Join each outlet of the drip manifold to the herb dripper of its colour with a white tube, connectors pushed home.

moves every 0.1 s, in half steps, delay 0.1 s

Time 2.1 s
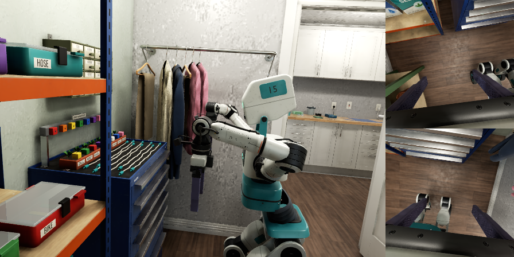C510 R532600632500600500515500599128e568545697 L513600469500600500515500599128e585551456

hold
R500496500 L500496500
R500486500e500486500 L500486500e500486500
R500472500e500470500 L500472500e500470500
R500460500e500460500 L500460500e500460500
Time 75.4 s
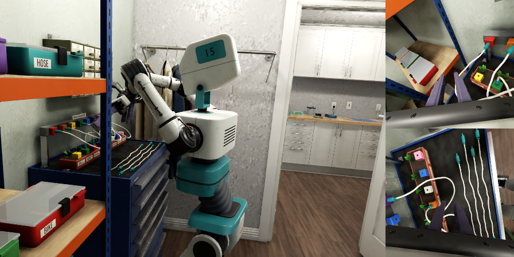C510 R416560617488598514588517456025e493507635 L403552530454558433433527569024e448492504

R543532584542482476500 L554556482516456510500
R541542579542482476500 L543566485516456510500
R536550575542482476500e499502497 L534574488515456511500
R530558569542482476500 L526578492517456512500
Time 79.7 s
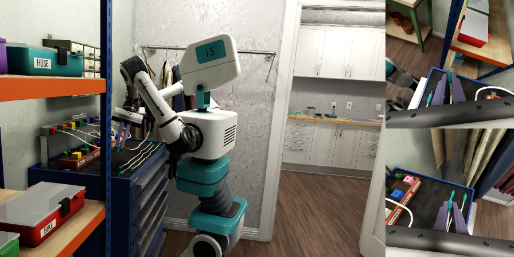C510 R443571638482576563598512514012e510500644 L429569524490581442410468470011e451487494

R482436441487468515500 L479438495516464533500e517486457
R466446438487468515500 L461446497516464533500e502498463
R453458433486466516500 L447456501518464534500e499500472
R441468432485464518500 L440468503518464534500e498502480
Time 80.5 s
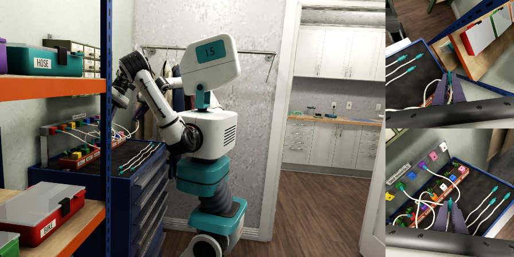C510 R424554612441576528576539552012e515499647 L409552524476587456460450423011e452486484

R427490433485466518500 L432490507518464535500e485512499
R427492433485464518500 L430494506518466535500e483514501
R428492438485464518500 L432498507518466535500e482514502
R428494438485466518500 L432504507518466534500e481514506
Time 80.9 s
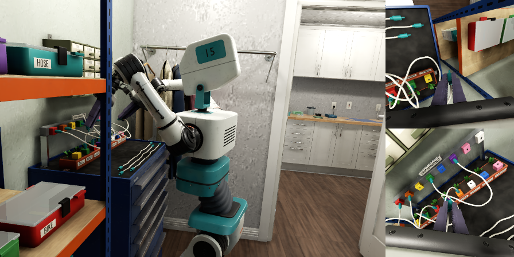C510 R406551596426568500551556565012e508507650 L392551526464584461500458409011e447490484

R427498440485466518500 L434512507518466534500e475520506
R427500442485466518500 L443528506518464535500e472524503
R426504444485466518500 L454544504518464535500e470528501
R427508448486468516500 L469556504518466535500e471530499
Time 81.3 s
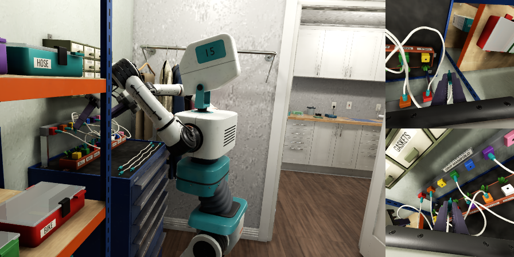C510 R392551584422558477529567568012e502513650 L380555527454580461530472409011e442494485

R429514455487472515500 L480564504520466534500e468534500
R436528472490480511500 L489566507517468531500e473528510
R442538491496488507500 L496562513514472526500
R449536502 L503546535509482516500
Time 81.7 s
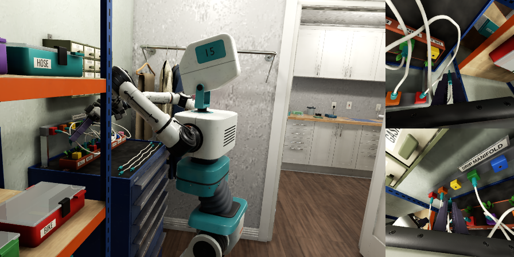C510 R375557577423548458509574567012e490528647 L376570529445572458558497419011e435501488

R456528504 L506530551504492506500
R465518503 L507516549
R473510504 L506506538
R485504501 L503500522
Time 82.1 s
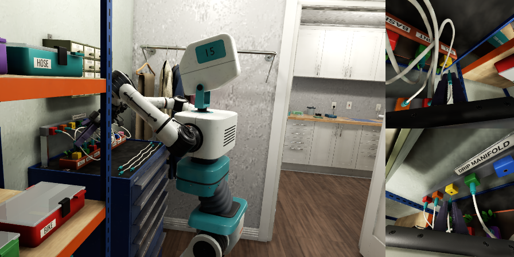C510 R368561577423548457509574566012e485533644 L377575538445571457561499421011e434504497

hold
R500500500
hold
L500500500
